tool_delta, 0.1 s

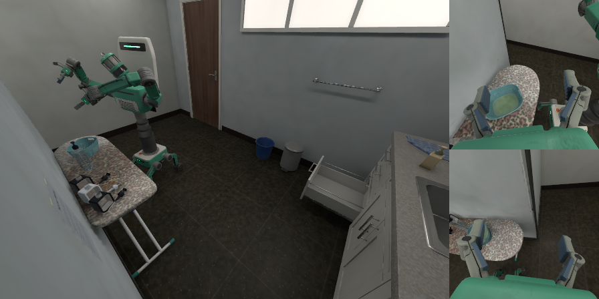R -1428 350 1490, -33 58 -74, -72 36 60, 116. L -1019 424 1168, -82 46 34, 27 -22 94, 116. Base. Camera 1560, 1 57 82, 100 -2 0

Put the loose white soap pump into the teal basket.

R500500500 L494485488503505499487 B500500500
